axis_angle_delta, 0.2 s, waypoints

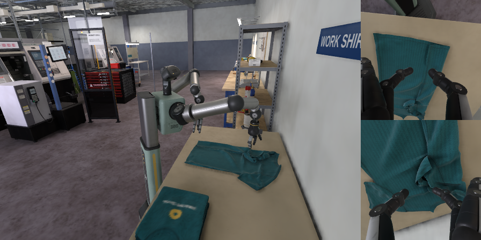R 548 -387 136, -1 -2 -100, 90 44 -2, 50, tips 0 -35 145, 23 101 131, 0 32 146, -23 103 129. L 277 -84 204, 0 0 -100, 63 78 0, 32, tips 0 25 145, 23 -101 131, 0 -24 147, -23 -103 129. Base. Camera -370 -1327 822, 34 87 -36, 93 -38 -3

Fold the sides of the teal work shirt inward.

right position: 0.2 0.5 0.1; rotation: 0.53 -0.49 -0.70 1.5; gripper: 5.0; thumb: 0.0 0.0 0.0; index: 0.0 0.2 -0.2; middle: 0.0 0.1 0.0; ring: 0.0 0.0 0.0
left position: 0.0 0.0 0.0; gripper: 3.2; thumb: 0.0 0.0 0.0; index: 0.0 -0.2 -0.2; middle: 0.0 0.0 0.0; ring: 0.0 0.0 0.0
base: 0.0 0.0 0.0
